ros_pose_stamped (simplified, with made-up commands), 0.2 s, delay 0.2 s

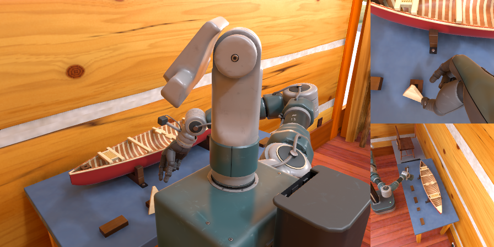R 479 -171 98, -21 56 -80, 89 -23 -40, 20, tips 15 22 125, 15 71 126, 6 44 75, -10 40 66, -22 39 59. Base. Camera -201 312 650, 70 -60 -40, -66 -75 -3
pose: {position: {x: 0.4792, y: -0.1706, z: 0.0978}, orientation: {x: -0.780, y: -0.540, z: -0.076, w: 0.307}}
gripper: {position: 0.0200}
thumb: {thumb_x: 0.0152, thumb_y: 0.0225, thumb_z: 0.1247}
index: {index_x: 0.0151, index_y: 0.0712, index_z: 0.1257}
middle: {middle_x: 0.0064, middle_y: 0.0438, middle_z: 0.0747}
ring: {ring_x: -0.0097, ring_y: 0.0399, ring_z: 0.0660}
little: {little_x: -0.0216, little_y: 0.0392, little_z: 0.0592}
base: {forward: 0.0000, left: 0.0000, turn_left: 0.000}

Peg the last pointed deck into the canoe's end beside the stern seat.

pose: {position: {x: 0.4785, y: -0.1536, z: 0.0842}, orientation: {x: -0.786, y: -0.540, z: -0.076, w: 0.292}}
gripper: {position: 0.0201}
thumb: {thumb_x: 0.0153, thumb_y: 0.0224, thumb_z: 0.1247}
index: {index_x: 0.0155, index_y: 0.0716, index_z: 0.1257}
middle: {middle_x: 0.0063, middle_y: 0.0431, middle_z: 0.0742}
ring: {ring_x: -0.0098, ring_y: 0.0399, ring_z: 0.0661}
little: {little_x: -0.0214, little_y: 0.0392, little_z: 0.0593}
base: {forward: 0.0000, left: 0.0001, turn_left: 0.001}
